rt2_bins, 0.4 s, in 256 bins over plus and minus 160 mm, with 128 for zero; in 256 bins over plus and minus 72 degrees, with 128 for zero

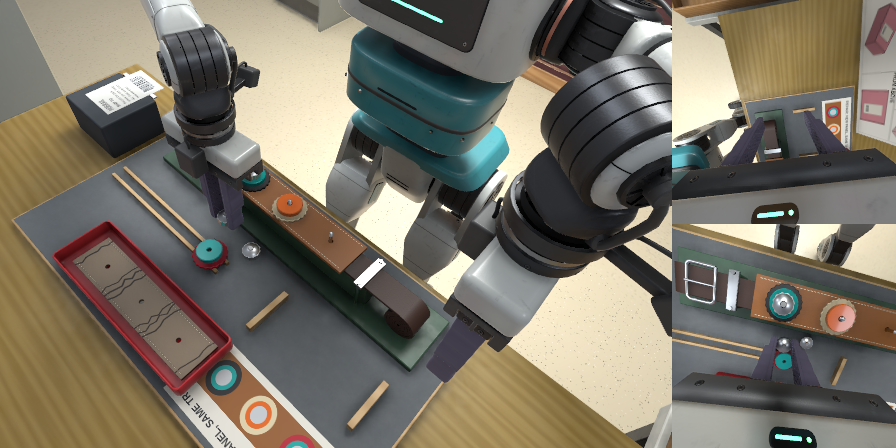R 469 -67 65, 0 0 -100, -6 100 0, 25. L 469 309 202, 0 0 -100, 100 -3 0, 74. Base. Camera 703 304 602, -50 -35 -79, -65 76 7

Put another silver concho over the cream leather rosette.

0 124 132 164 128 128 156 216 128 128 128 128 128 128 107 128 128 128
